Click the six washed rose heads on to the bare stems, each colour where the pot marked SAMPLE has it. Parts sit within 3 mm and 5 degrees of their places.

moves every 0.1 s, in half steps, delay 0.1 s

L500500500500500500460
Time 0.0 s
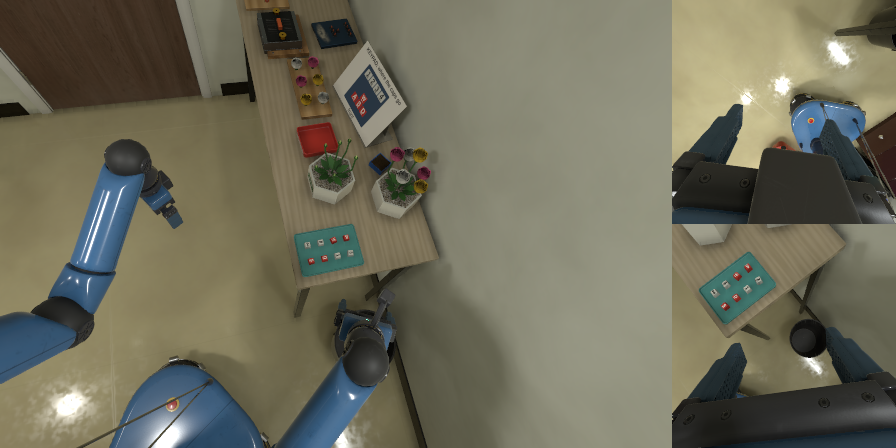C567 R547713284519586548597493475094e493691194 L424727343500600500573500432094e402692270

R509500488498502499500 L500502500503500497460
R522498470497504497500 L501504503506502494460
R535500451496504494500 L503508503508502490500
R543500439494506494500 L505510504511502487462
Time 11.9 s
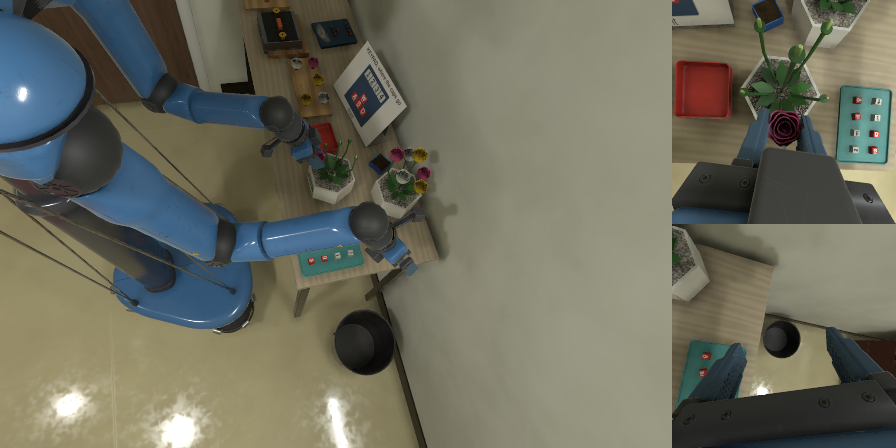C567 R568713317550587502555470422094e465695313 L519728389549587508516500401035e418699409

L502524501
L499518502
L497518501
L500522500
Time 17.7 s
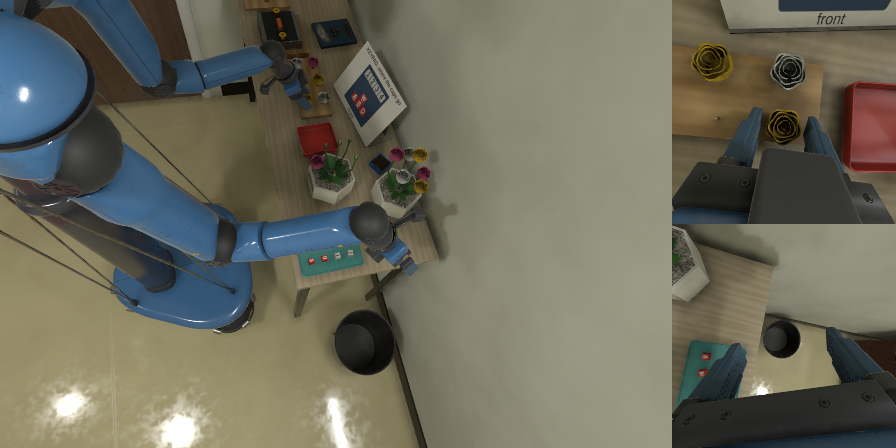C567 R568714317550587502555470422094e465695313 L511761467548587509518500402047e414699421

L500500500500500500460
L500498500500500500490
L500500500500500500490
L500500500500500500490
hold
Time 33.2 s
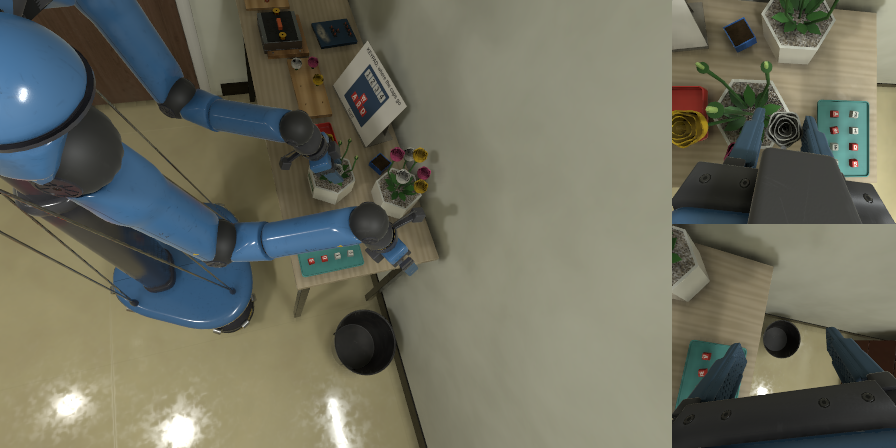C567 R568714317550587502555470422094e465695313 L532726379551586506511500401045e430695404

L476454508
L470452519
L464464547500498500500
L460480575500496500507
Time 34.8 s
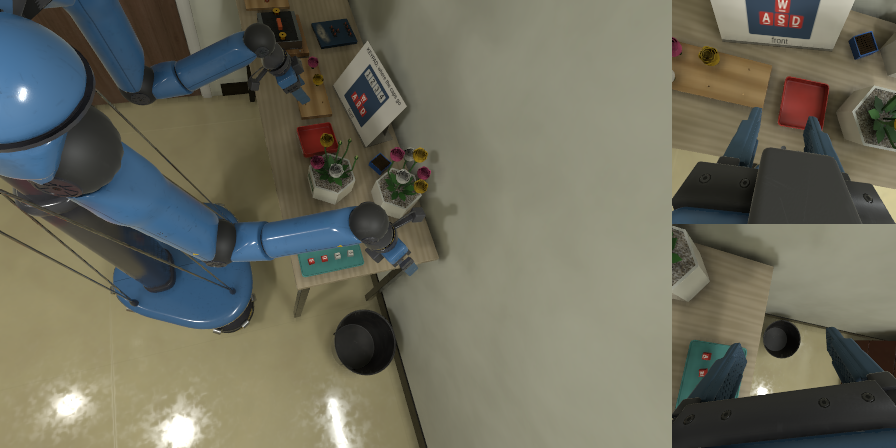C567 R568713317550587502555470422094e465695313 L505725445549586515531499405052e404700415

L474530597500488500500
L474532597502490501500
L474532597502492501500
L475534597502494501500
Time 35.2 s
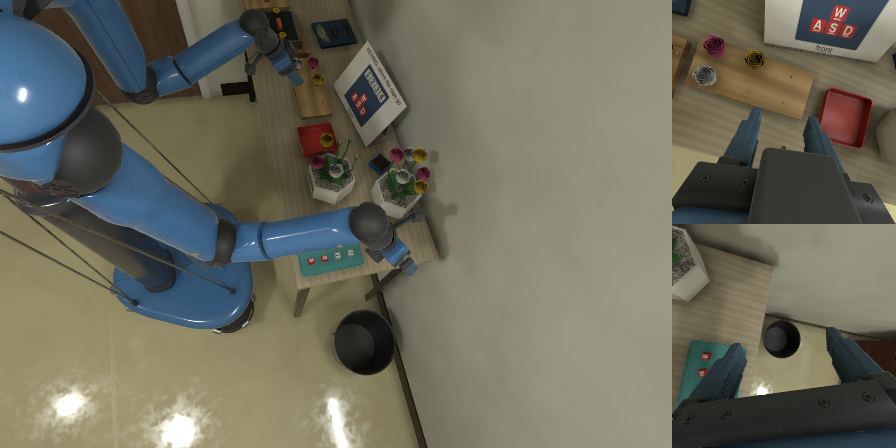C567 R568713317550587502555470422094e465695313 L499732467548586520539499408052e405700416

L478536596503496499500
L479538594
L483540589500498500500
L490540581
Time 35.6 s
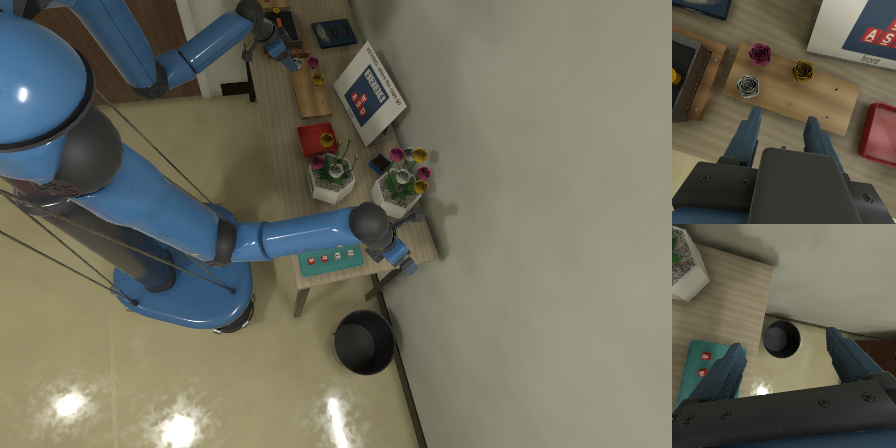C567 R568714317550587502555470422094e465695313 L494741491548585521542500409052e411699423

L498536559
L505530534
L503516514
L501504503
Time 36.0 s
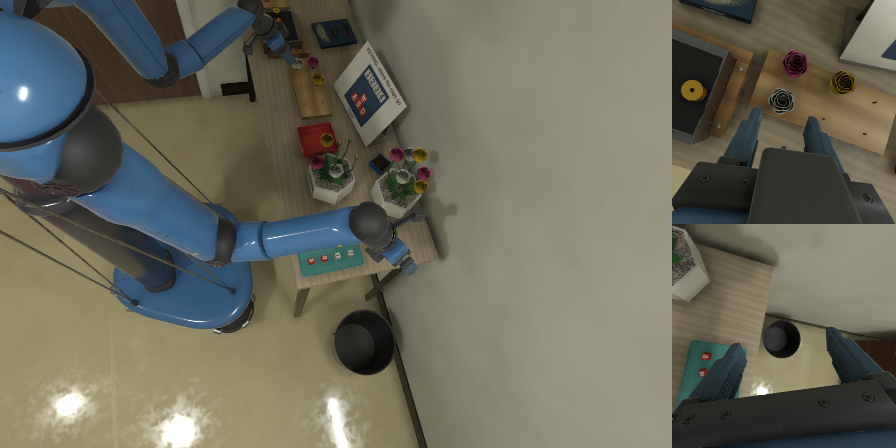C567 R568714317550587502555470422094e465695313 L493749503547585521542499409052e414698429

hold
hold
hold
hold
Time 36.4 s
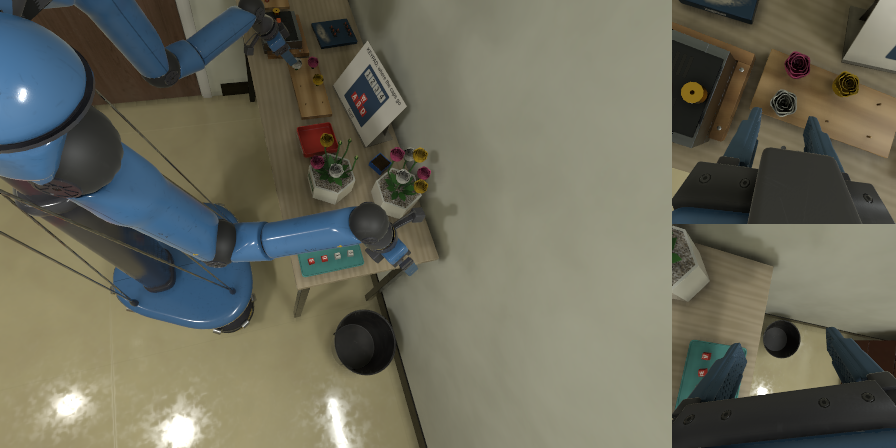C567 R568713317550587502555470422094e465695313 L493749503547585522542500409052e414698429

L509514505
L518530509
L524542511
L528548512
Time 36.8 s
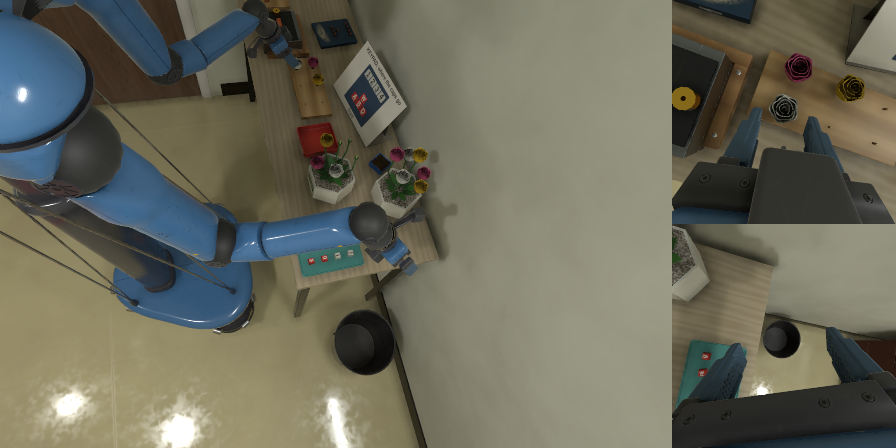C567 R568713317550587502555470422094e465695313 L497755504547585522542500409052e417697431

L522538510
L512524507500500500460
L507512505500500500460
L502504501500500500460
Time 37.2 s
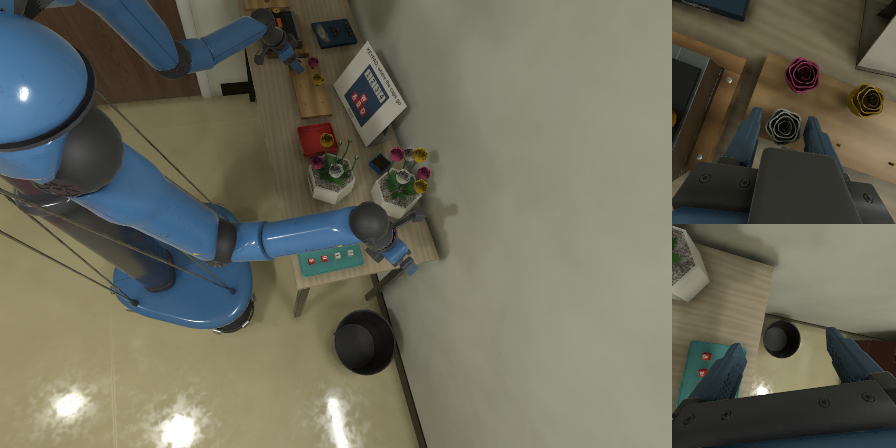C567 R568714317550587502555470422094e465695313 L501761506547586521542499409052e421696435

hold
hold
L500500500500500500462
hold
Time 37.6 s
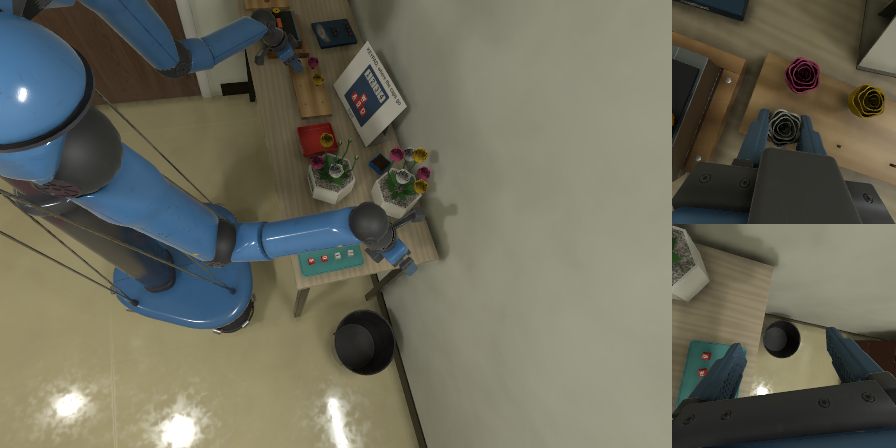C567 R568714317550587502555470422094e465695313 L501761506547586522542500409035e421696435

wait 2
L500480500
L502458494
L511444476
L521438454
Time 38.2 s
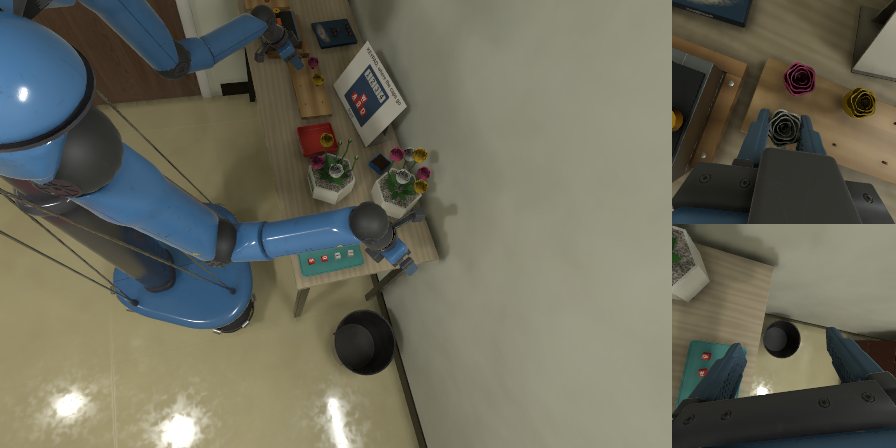C567 R568714317550587502555470422094e465695313 L501755505547586522542500409035e419697433

L530438434
L535442421
L537448416500500500500
L538454412
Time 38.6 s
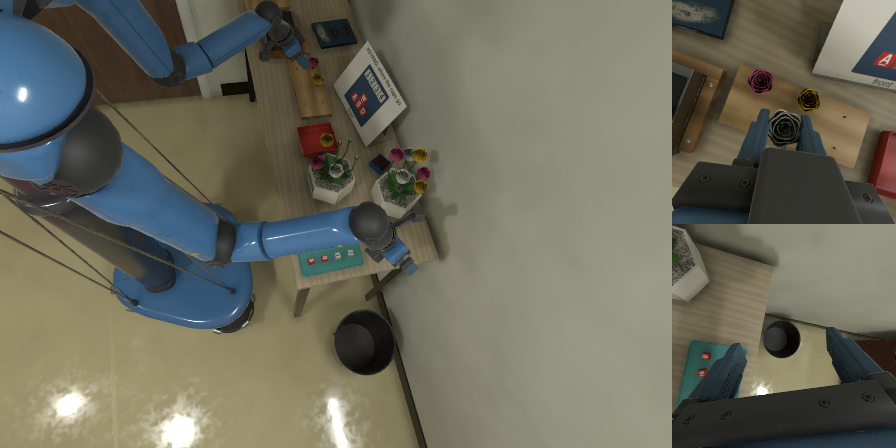C567 R568714317550587502555470422094e465695313 L507743492547585522542500409035e418698428

L541458411
L541460411
L541460411
L541462409
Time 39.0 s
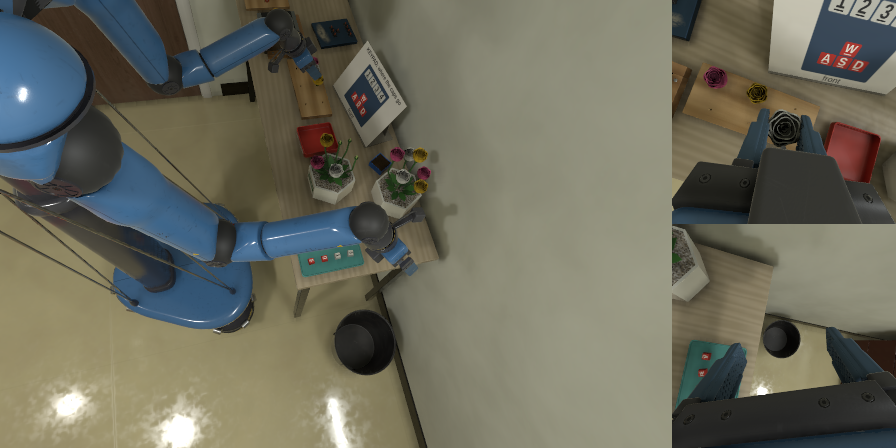C567 R568713317550587502555470422094e465695313 L517732469547586522543500410035e419698422

L538462407
L533462408
L533464408
L532466405
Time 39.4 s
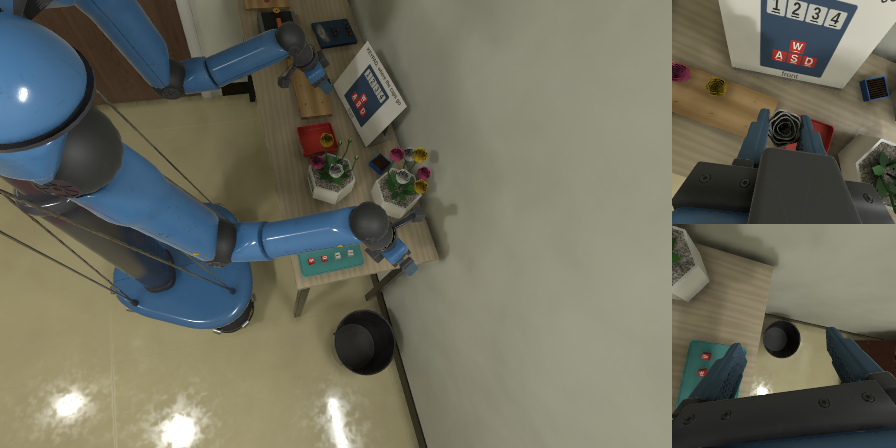C567 R568714317550587502555470422094e465695313 L524725451547586522543500410035e422698420

L533468403
L535468404
L535470404
L535472404
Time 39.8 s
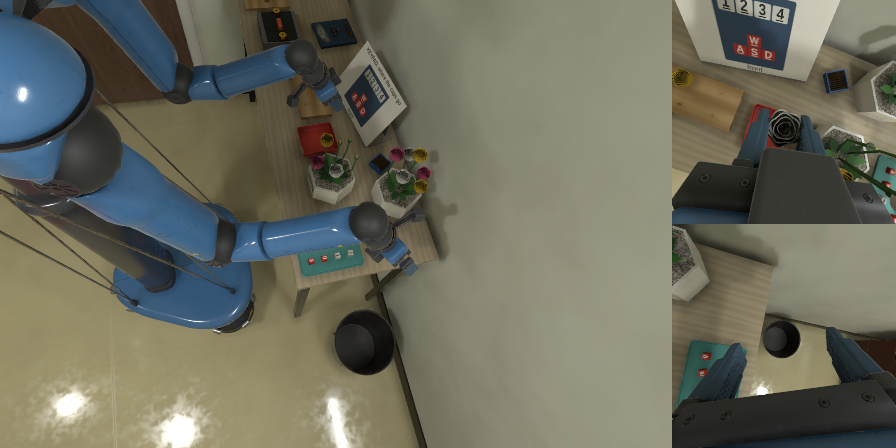C567 R568713317550587502555470422094e465695313 L532717427547585522543500410035e432695414

L536478407
L533484414
L527496437
L518506462
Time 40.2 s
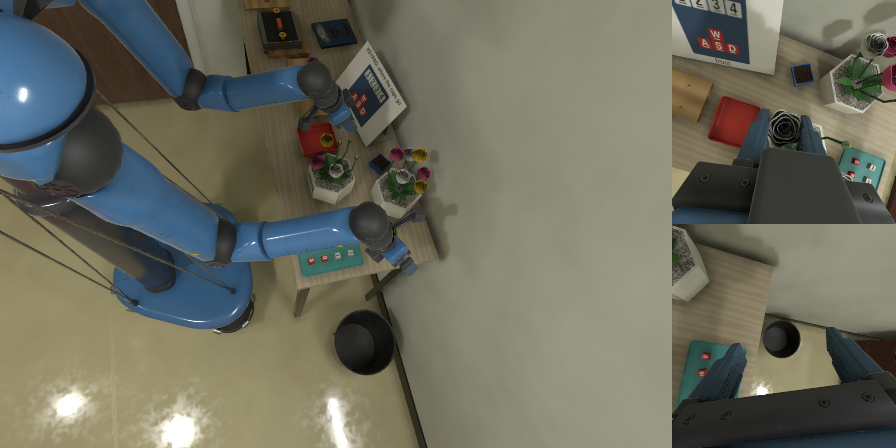C567 R568714317550587502555470422094e465695313 L540712407547585522543500409035e440692407

L508506484
L503500497
hold
hold
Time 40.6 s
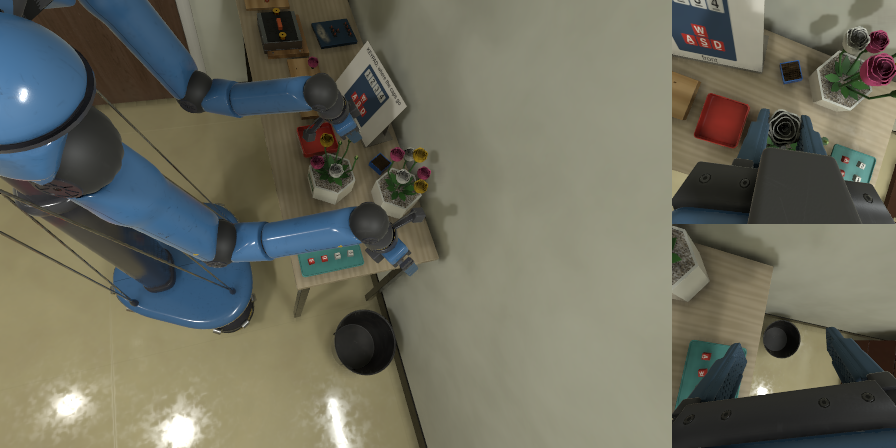C567 R568714317550587502555470422094e465695313 L542713404547586522542500409035e441691406

L498506499
L498512499
L498516499
L499516502
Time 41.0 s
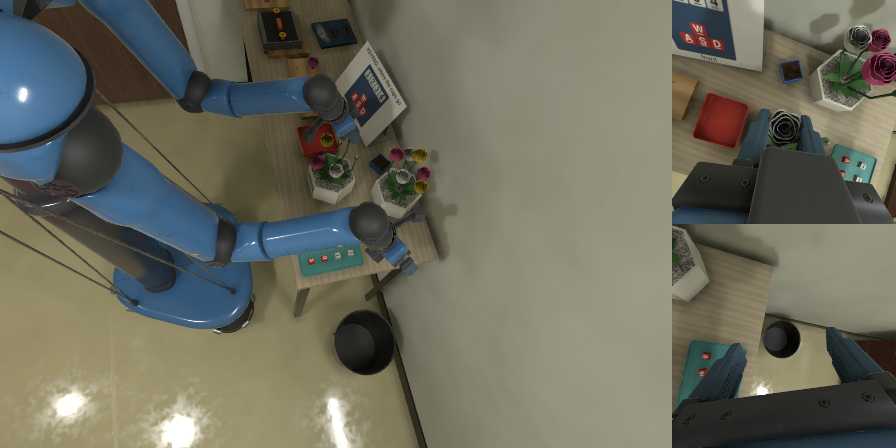C567 R568714317550587502555470422094e465695313 L541715404547586522542500409035e440692407

L499518502
L500520500
L500522500
L500530500
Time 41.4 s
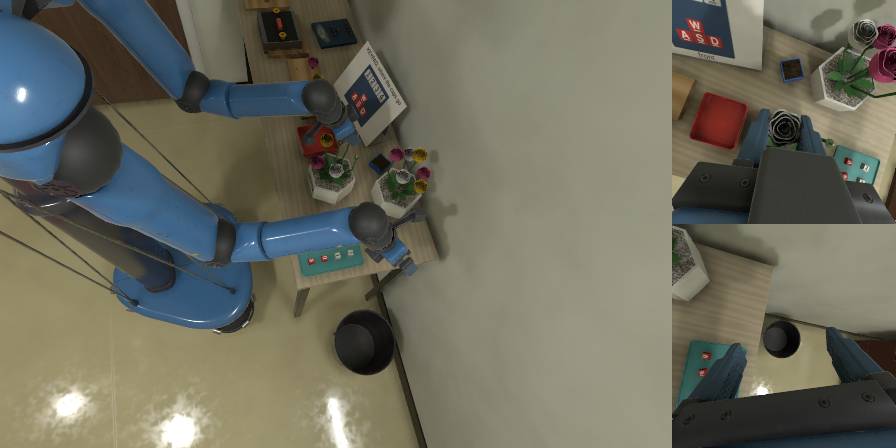C567 R568713317550586502555470422094e465695313 L541718404548585522542500409035e439692407

L499530502
L499528502
L499518502
L499508502
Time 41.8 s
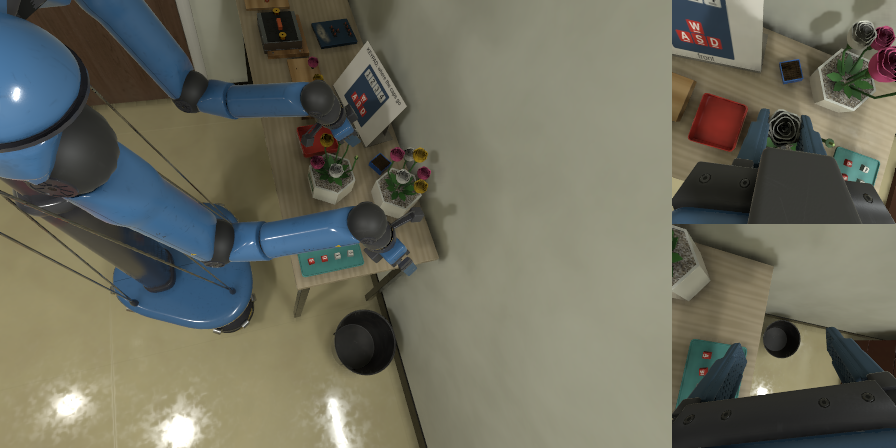C567 R567713317550586502555470422094e465695313 L541718404549584522543499409035e439692407

L499500502
L499496502
hold
hold
